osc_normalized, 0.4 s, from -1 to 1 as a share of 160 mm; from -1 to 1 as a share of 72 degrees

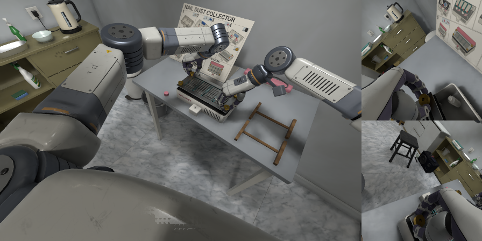R 536 0 93, 0 0 -100, -30 95 0, 16, tips 15 31 123, 24 63 125, 7 63 125, -10 40 63, -21 39 57. L 693 207 93, 0 0 -100, -29 -96 0, 16, tips 15 -32 123, 24 -64 125, 6 -63 124, -9 -40 63, -21 -39 57. Base. Head 23 54. Camera 117 28 520, 54 23 -81, 39 -92 0

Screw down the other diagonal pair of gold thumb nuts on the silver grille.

[0.001, 0.008, 0.014, 0.016, -0.003, -0.432, 0.98, 0.000, 0.000, 0.000, 0.000, 0.000, 0.000, 0.000, 0.000, 0.000, 0.000, -0.001, -0.016, -0.003, 0.004, -0.018, -0.005, 0.004, 0.008, 0.006, -0.006, -0.432, 0.99, -0.001, -0.010, 0.000, -0.003, 0.015, -0.008, -0.003, 0.005, -0.006, -0.003, 0.001, -0.020, 0.000, -0.001, -0.015, 0.000, 0.000, 0.000, 0.000, 0.000]
